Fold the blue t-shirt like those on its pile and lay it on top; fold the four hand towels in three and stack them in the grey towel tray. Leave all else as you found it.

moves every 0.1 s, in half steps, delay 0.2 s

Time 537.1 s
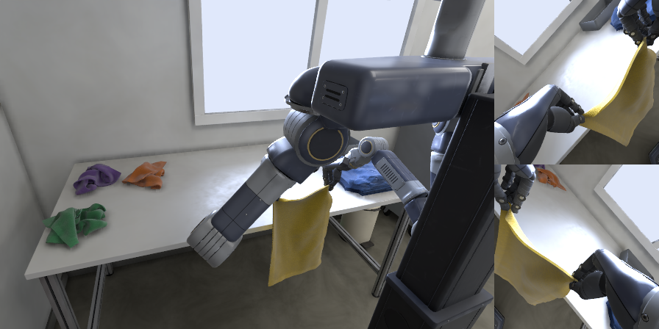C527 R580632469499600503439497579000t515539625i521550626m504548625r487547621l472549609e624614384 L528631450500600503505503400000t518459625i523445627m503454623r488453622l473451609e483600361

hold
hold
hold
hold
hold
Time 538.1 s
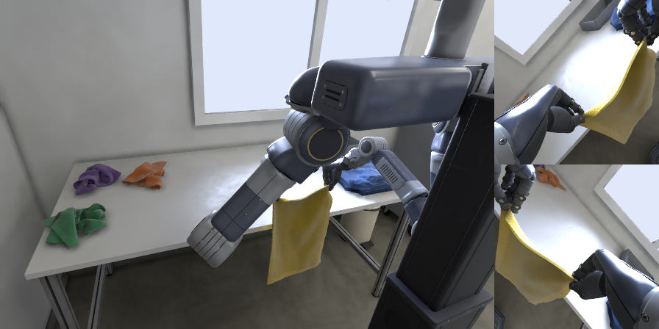C527 R580631469499600502439497579000t515539625i521550626m504548625r487547621l472549609e624614384 L528631450500600503505503400000t518459625i523445627m503454623r488453622l473451609e483600361

hold
hold
hold
hold
hold
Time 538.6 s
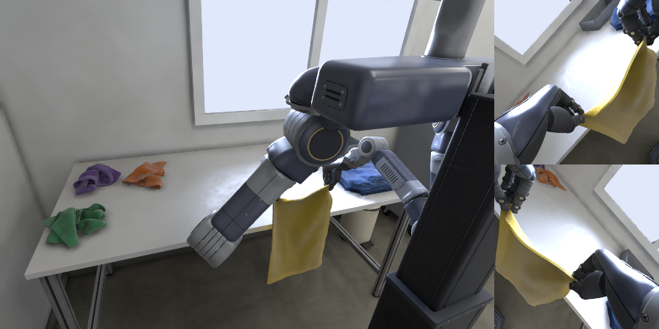C527 R580631469499600503439497579000t515539625i521550626m504548625r487547621l472549609e624614384 L528631450500600503505503400000t518459625i523445627m503454623r488453622l473451609e483600361

hold
hold
hold
hold
hold
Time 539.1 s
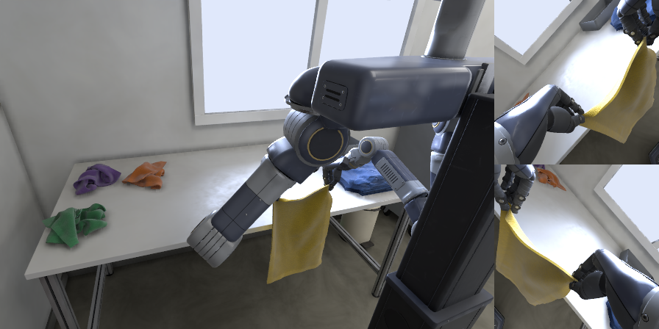C527 R580631469499600503439497579000t515539625i521550626m504548625r487547621l472549609e624614384 L528631450500600503505503400000t518459625i523445627m503454623r488453622l473451609e483600361

hold
hold
hold
hold
hold
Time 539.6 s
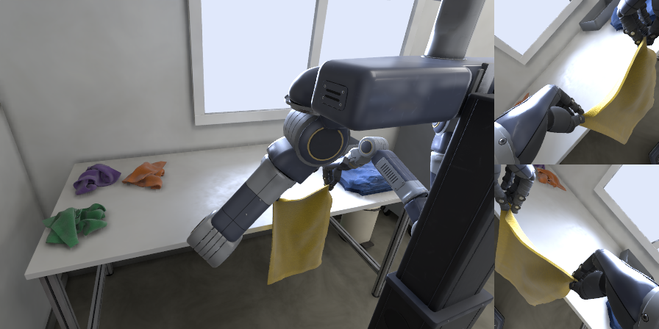C527 R580631469499600503439497579000t515539625i521550626m504548625r487547621l472549609e624614384 L528631450500600503505503400000t518459625i523445627m503454623r488453622l473451609e483600361

hold
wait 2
B504500500
B515500501
B529500501
L498502508498500500500 B541500501
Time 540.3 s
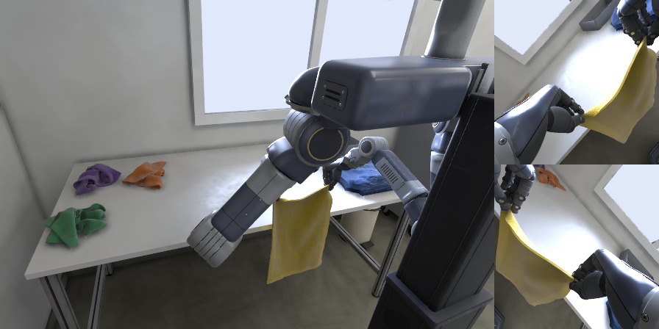C527 R580631470498600503439497579000t515539625i521550626m504548625r487547621l472549609e623614387 L528631451500600503505503400000t518459625i523445627m503454623r488453622l473451609e482600364

B547500501
B549500502
B545500502
B536500501
B523500501
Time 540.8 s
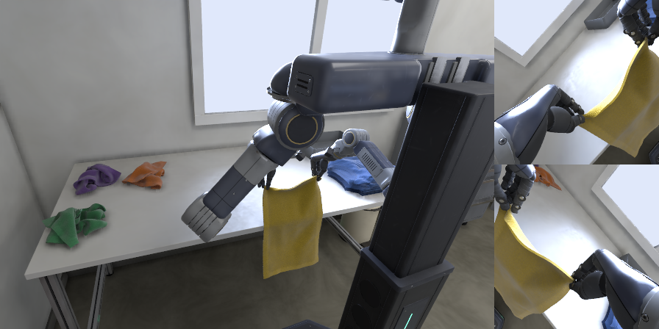C527 R570632493499600502439497579000t515539625i521550626m504548625r487547621l472549609e615614410 L519632474500600502506502400000t518459625i523445627m503454623r488453622l473451609e474600386

hold
hold
hold
L502500498
hold
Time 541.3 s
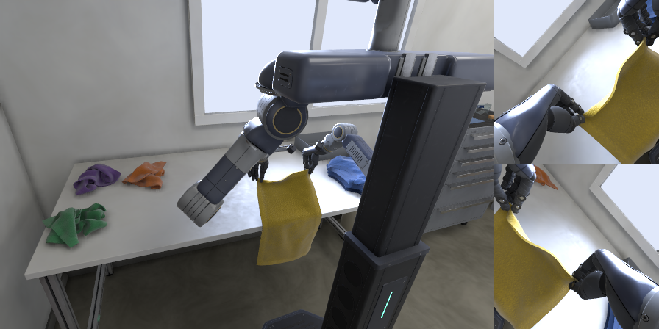C527 R568631499498600503439497579000t515539625i521550626m504548625r487547621l472549609e612613414 L516631480500600503506503400000t518459625i523445627m503454623r488453622l473451609e472600391

hold
hold
hold
hold
hold
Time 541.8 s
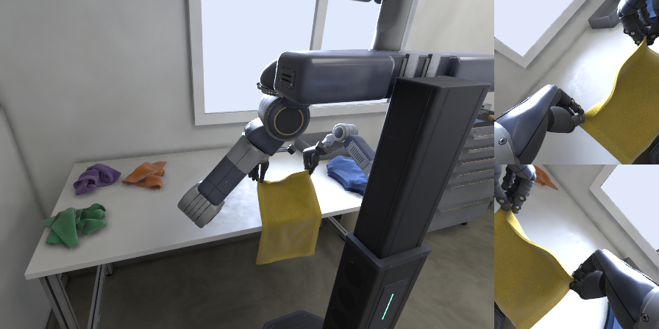C527 R567632500499600502439497579000t515539625i521550626m504548625r487547621l472549609e613614415 L516632481500600502506502400000t518459625i523445627m503454623r488453622l473451609e472600391

R502500500
hold
hold
hold
R498504510 L498504508502500500500
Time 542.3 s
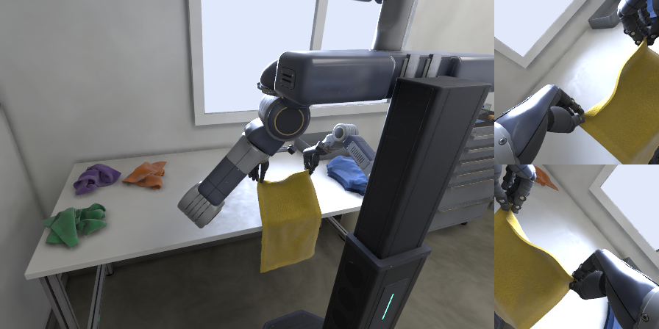C527 R568632500499600502439497579000t515539625i521550626m504548625r487547621l472549609e613614415 L516631481500600503506503400000t518459625i523445627m503454623r488453622l473451609e472600391

R494510522502500502500 L494510522
R493516538504500504500 L491516538504500500500
R491520548504500504500 L489520546506500500500
R487522554504500504500 L485522552508500502500
R485522556506502504500 L483522556508500502500
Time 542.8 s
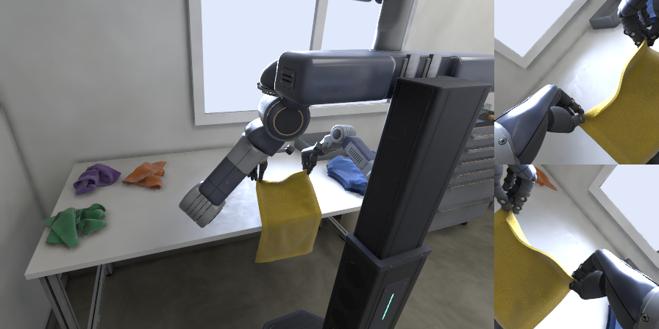C527 R566634506497600504439495579000t515539625i521550626m504548625r487547621l472549609e615616422 L514634487500600505506505400000t518459625i523445627m503454623r488453622l473451609e473601394

R485518558506502504500 L483518558508500500500
R483516558506500506500 L481516558508500500500
R483512558506500506500 L481514558508500500500
R483510556506500504500 L481510558508500502500
R481504558506500504500 L479506558508500502500e491490540
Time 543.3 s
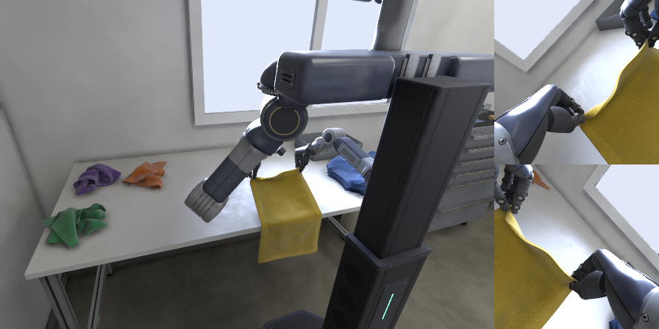C527 R561640522493599509439489579000t515539625i521550626m504548625r487547621l472549609e621618439 L508640503500599511506511401000t518459625i523445627m503454623r488453622l473451609e474603403

R481500558506500506500 L479502556508500500500
R481498558508500506500 L479498558508500500500
R479498558508502504500 L479498558508500500500
R479498558506500504500 L479498558508500500500
R481498558506500506500e507480564 L479498558508500502500
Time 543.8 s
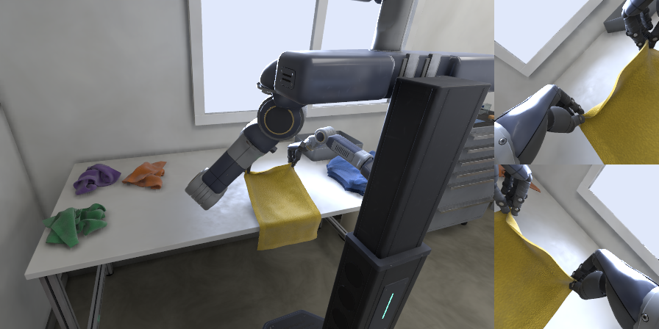C527 R555641539489598514440482578000t515539625i521550626m504548625r487547621l472549609e625615456 L502641520499598517505517402000t518459625i523444627m503454623r488453622l473451609e472600414

R481498560506500506500 L479498558508500502500
R481498560506500504500 L479498558508500500500e495478546
R479500558506500504500 L479498558508500500500e495476548
R479500558506500506500 L477496558508500502500e501476548
R481498554506500506500 L479498554508500502500e505478546
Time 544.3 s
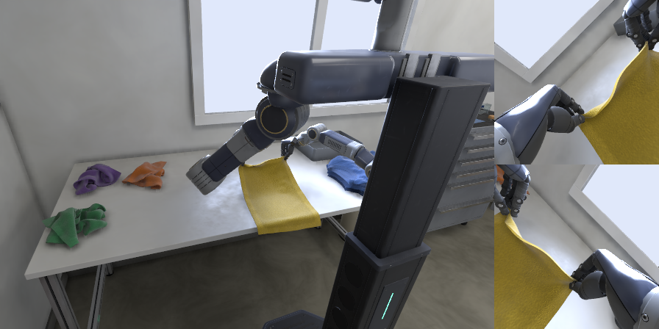C527 R549641557486597519441477577000t515539625i521550626m504548625r487547621l472549609e625609473 L496642537499597524505524403000t518459625i523444627m503454623r488453622l473451609e470594427

R483498550506500504500 L483498550508500500500
R487500540506500502500 L487498540
R490498528504502502500 L488496528504498500500
R496496512 L494496512
L500498500
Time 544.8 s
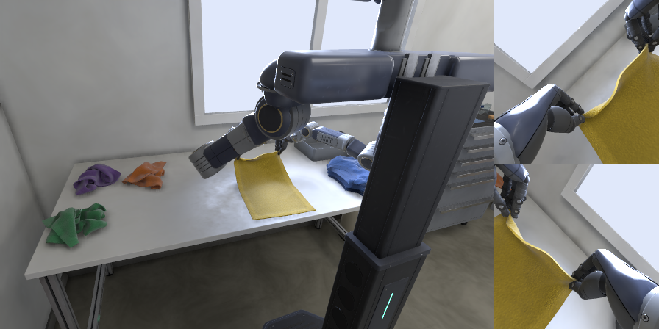C527 R543642571483596523441471576000t515539625i521550626m504548625r487547621l472549609e622603483 L491641551499596529505529404000t518458625i523444627m503454623r488453622l473451609e471589437

R502498498
hold
hold
hold
L500500498
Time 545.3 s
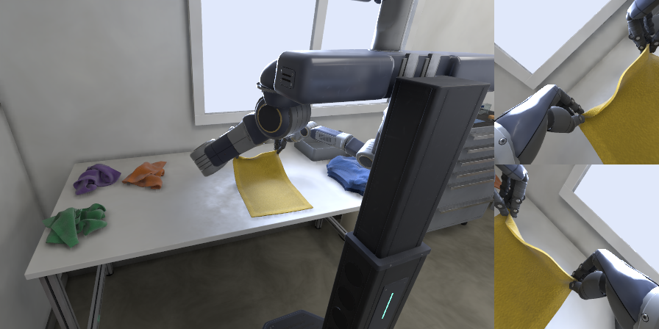C527 R543642572482596523442471576000t515539625i521550626m504548625r487547621l472549609e621603483 L490641552498596529505530405000t518458625i523444627m503454623r488453622l473451609e472589437

R500498496
hold
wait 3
R504500490502500502500 L504500488502502500500
R508502478 L508502478
R513504466502500502500 L509504466504502500500
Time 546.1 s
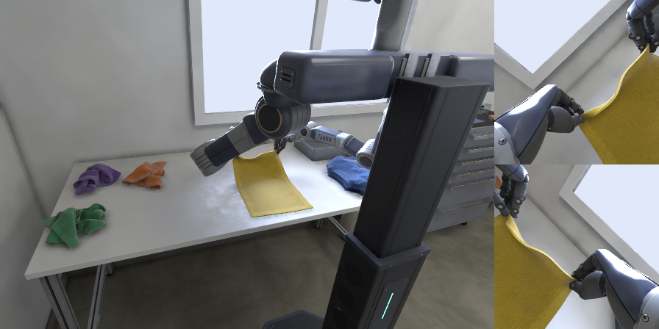C527 R543642571482595524442470576000t515539625i521550626m504548625r487547621l472549609e622604482 L490642552498595530505530405000t518458625i523444627m503454623r488453622l473451609e472590436

R515504458504500502500 L511504460
R517506454504500504500 L515506456506502500500
R517508452504502504500 L515510454506502502500
R517512450506502504500 L515512452506502502500e511530450
R517512450506502504500 L515512452506502500500e513528448
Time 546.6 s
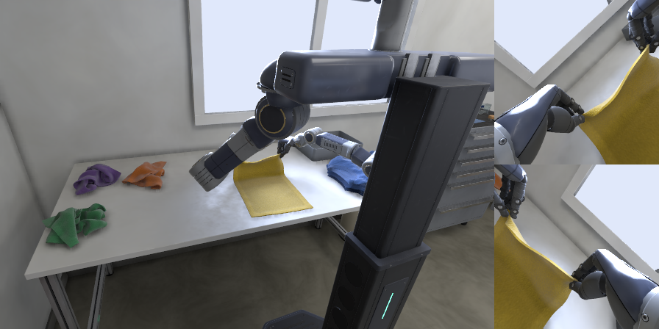C527 R547644560479594527444466575000t515539625i521550626m504548625r487547621l472549609e625611469 L494644541498594534503534406000t518458625i523444627m503454623r488453622l473451609e473598424

R517514452504502504500 L513516452506502500500e519528448
R517518452504502504500 L513518454506502500500e523528448
R517522454506500504500 L513520456508502500500e527526450
R515524456506500504500 L515524458508502500500
R515526458506502504500 L515528460506502500500
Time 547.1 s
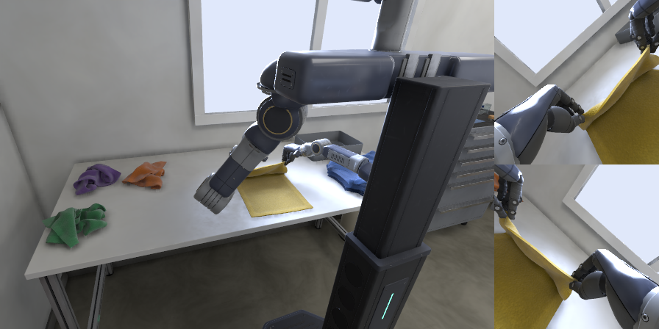C527 R551648548476591533446460574000t515539625i521550626m504548625r487547621l472549609e624617449 L497648529499592540502540408000t518458625i523444627m503454623r488453622l473451609e480606408

R515530458506502504500 L513530460506500500500
R515532460504500504500 L511532460506500500500
R513534462504500504500 L513534464506502500500
R513534466504502502500 L511534468504502500500
R512532470504502500500 L510532472502502500500
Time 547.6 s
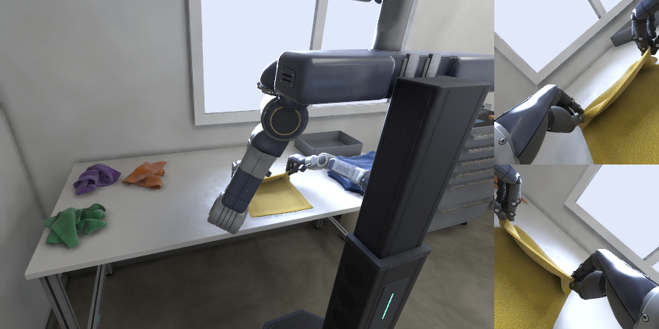C527 R555656537473589537449454572000t515539625i521550626m504548625r487547621l472549609e618617431 L501657519499589546501546411000t518458625i523444627m503454623r488453622l473451609e490612396

R510526478 L508526478502502500500
R508520484502500502500 L506520484502500500500
R506512490
L502502496
hold
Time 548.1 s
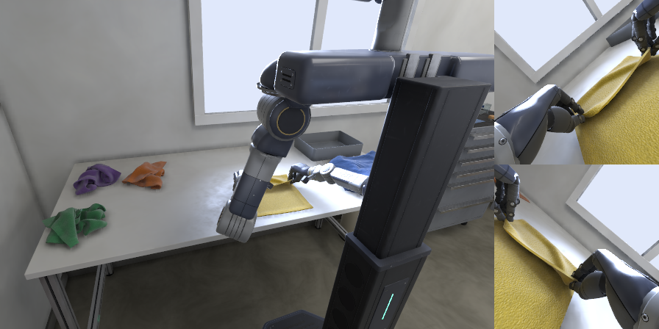C527 R557663532472588540450452572000t515539625i521550626m504548625r487547621l472549609e616616424 L503663514500588548500548412000t518458625i523444627m503454623r488453622l473451609e495613391

hold
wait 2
Rt505539478i497477488m501491495r500503501l499502501 Lt503462477i496529486m502505497r500497500l499498500
Rt502517492i499495497m500506499r500509501l498510502 Lt499485492i498507497m501493501r499487501l497489501
Rt500489500i500517500m500522501r499522501l499522501 Lt497514500i499489499m499478503r499478501l498476501
Rt500478501i499523500m500525501r500523501l501523499 Lt497525501i499482499m500476502r500477500l501476500
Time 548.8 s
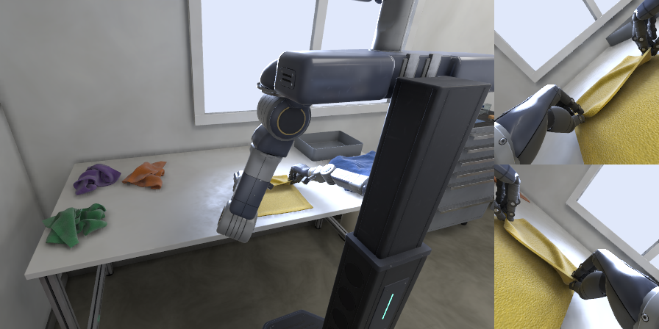C527 R557663532472588539450452572000t515540624i522552626m504550625r487550622l471553610e616616424 L503663514500588548500548412000t518458624i522443627m504452623r487449622l472448610e494613391

Rt501475501i499523499m500520500r501514499l501514499 Lt498528501i499479498m501480501
Rt500486500i500512499m500509499r501509499l502508499 Lt499515500i499489499m501489500r501492499l502493499
Rt500496500i500503500m500502500l501504499 Lt500503499i500498499m501495500
Rt500499500 L502500498t500499500
Ri500499500
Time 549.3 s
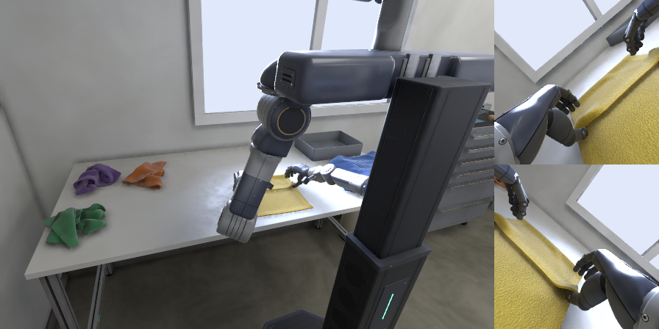C527 R557663532472588539450452572043t515518624i521576625m504576625r487575622l473576610e616616424 L503663514500588548500548412044t515483624i521423625m504425625r488425622l473423610e494613391

Rl500501500
R502498496 L502498496
R504498494 L504498494
R504498490 L504496490
R504498488 L506496488
R504498488 L504496488
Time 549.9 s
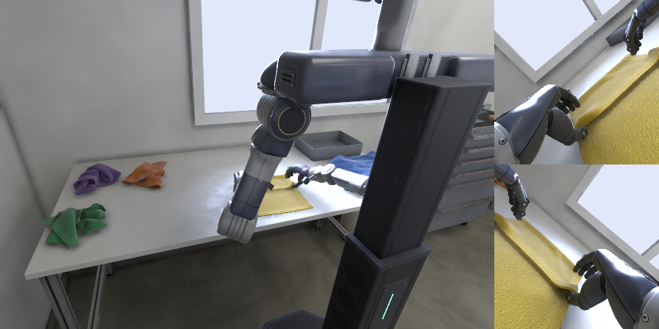C527 R558663531472588539450452572042t515518624i521575625m504575626r487576622l472578609e615616423 L503663513500588548500548412042t515482624i521424625m504424625r488424622l473423610e495613390

R506496490 L504498490
R506496490 L504498490
R504498490 L506498488
R504498490 L504496488
R506496490e490496488 L504496490
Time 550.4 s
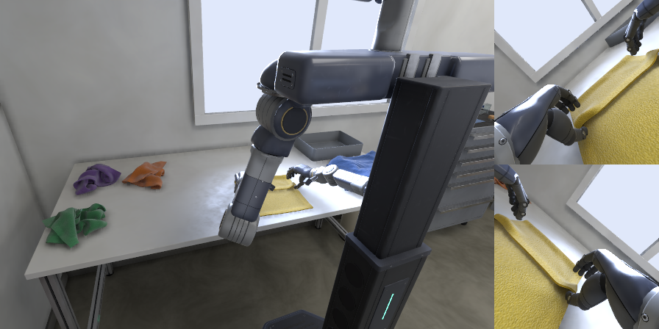C527 R559662528472588539450452572042t515518624i521575625m504575626r487576622l472578609e614615419 L504662510500588548500548412043t515482624i521424625m504424625r488424622l473423610e496613388

R504498490 L504498492
hold
hold
hold
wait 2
Re508502504
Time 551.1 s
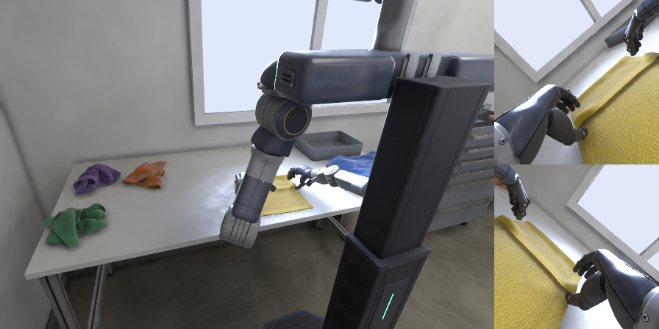C527 R559662527472588539450452572042t515518624i521575625m504575626r487576622l472578609e613614417 L505662509500588548500548412043t515482624i521424625m504424625r488424622l473423610e496612386

Re518504506
Re520504508
Re518502508 L502498498
Re518502508
hold
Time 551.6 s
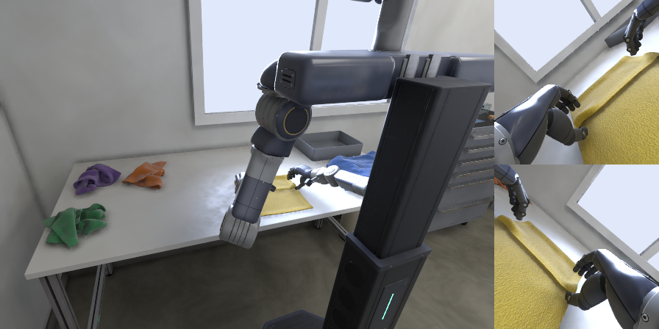C527 R559662527472588540450452572042t515518624i521575625m504575626r487576622l472578609e617615419 L505662509500588548500548412043t515482624i521424625m504424625r488424622l473423610e496613386

R502496496e514500504 L502498496
R506490488498502498500 L506490488498500500500
R510482478494502496500 L510482476494500500500
R513474466492502494500 L513474464490498500500e478486476
R515472456490500492500 L517472456488498500500e466480475
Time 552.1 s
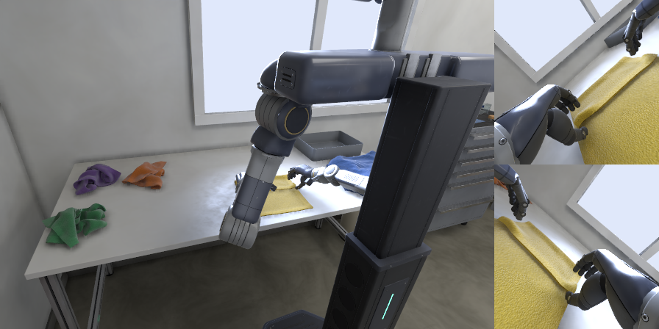C527 R560660524474589538450454573042t515518624i521575625m504575626r487576622l473578609e618614417 L506660507500589546500546411043t515482624i521424625m504424625r488424622l473423610e496612384

R517478450486500490500 L519476450484498500500e456474479
R519484446484502488500 L519484446480500498500e444470487
R517488444482502488500 L519488444478500498500e436466497
R517492442480502486500e489480464 L519492444476500500500e432462507
R517492440478502486500e508484472 L517492442474500500500e430458517
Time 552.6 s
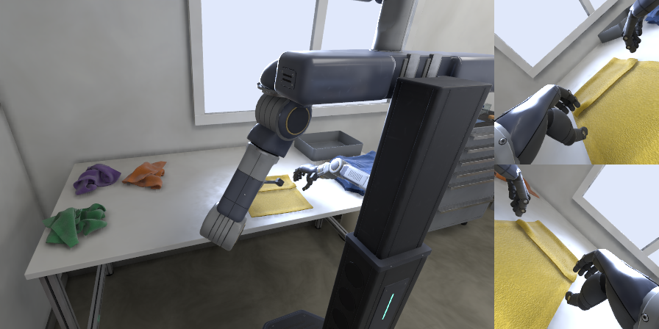C527 R565655510483595526447469579043t515518624i521575625m504575626r487576622l472578609e612609404 L510655492500595531502531405043t515482624i521424625m504424625r488424622l473423610e483604379

R517494440478502486500e514486476 L515494442474498500500e436458521
R515496442480500488500e514486478 L513496442476498500500e454466513
R513498446482500488500e518488482 L511496448478500500500e474478504
R511500456486500490500e512492486 L509498458482500500500e486486500
R509498468490500494500 L507500468488500500500
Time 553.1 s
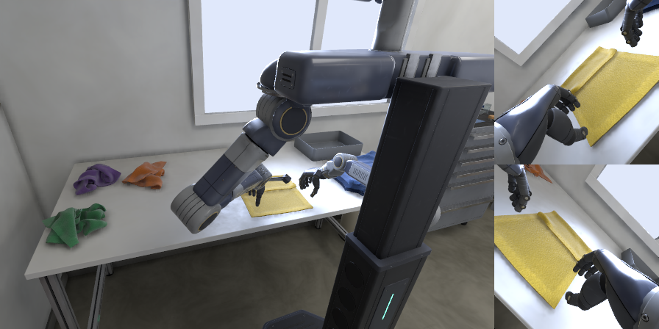C527 R569654494496600507446492584043t515518624i521575625m504575626r487576622l473578609e615605397 L514654476500600509503509400043t515482624i521424625m504424625r488424622l473423610e469595382

L506500484
R502500496 L502498496498500500500
hold
hold
hold
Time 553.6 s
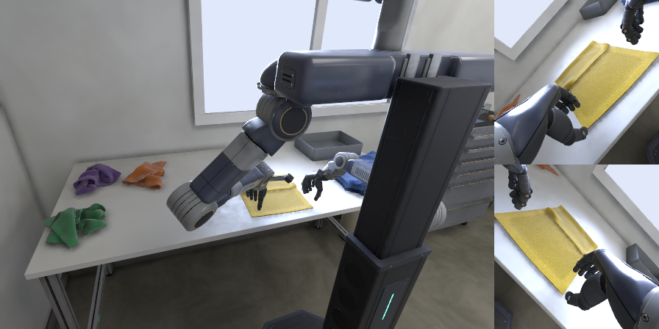C527 R571654489498600503446497584043t515518624i521575625m504575626r487576622l473578609e616604395 L515654472500600503503503400043t515482624i521424625m504424625r488424622l473423610e468594382

R500500498 L502500498
R498506496 L500508500
R496514494 L498516502
R494524494500502500500 L498524504
R494532494 L498530504
R496534496 L500532502
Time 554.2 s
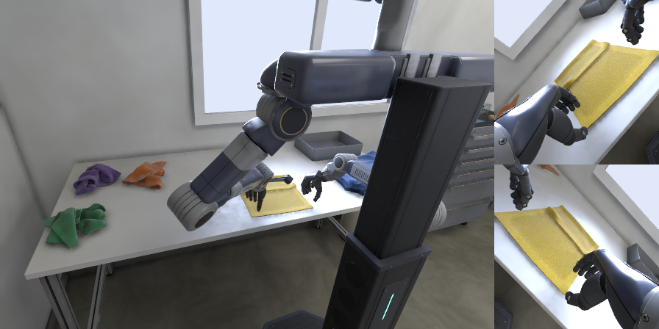C527 R570656489498600503446497584043t515518624i521575625m504575626r487576622l472578609e615603395 L514656472500600503503503400043t515482624i521424625m504424625r488424622l473423610e468594382

R500532498 L500532500
R502526498 L502526498
R502520498 L502518498
L502510498
hold
